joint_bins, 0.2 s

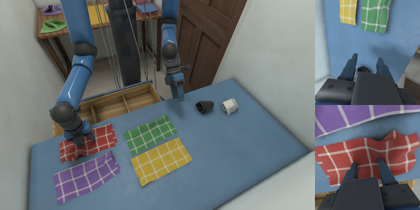R joints 24 9 80 0 -90 -22, 457 -381 769, 0 1 -100, -2 -100 -1, 54. L joints -26 -12 113 -16 -70 -62, 459 90 859, 57 0 -82, -82 0 -57, 51. Torso joints 718. Base. Camera 861 -220 1444, -54 27 -79, 41 91 2

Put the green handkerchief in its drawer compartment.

128 128 126 128 130 128 145 128 128 128 128 128 128 138 128 128 128 128
